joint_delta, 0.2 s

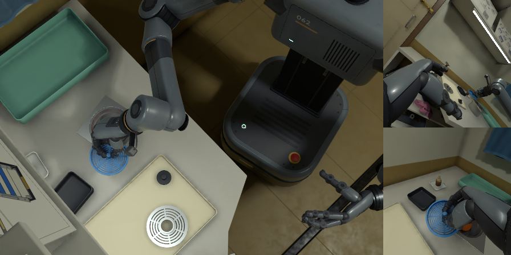R joints 29 49 -27 112 20 -105 119, 609 -315 121, 35 15 -92, 22 -97 -8, 0, tips 15 37 123, 25 58 124, 6 44 64, -13 41 57. L joints -34 60 -12 129 4 24 116, 414 181 143, 16 -98 -7, -98 -15 -16, 96, tips 17 13 122, 29 -106 124, 6 -107 125, -18 -107 121. Torso joints 592. Camera 745 34 1362, -24 -16 -96, -55 83 0

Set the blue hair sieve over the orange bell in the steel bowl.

R434540545566511461523500t507516494i499484493m500500499r500501499 L499500501501500499500500 T499
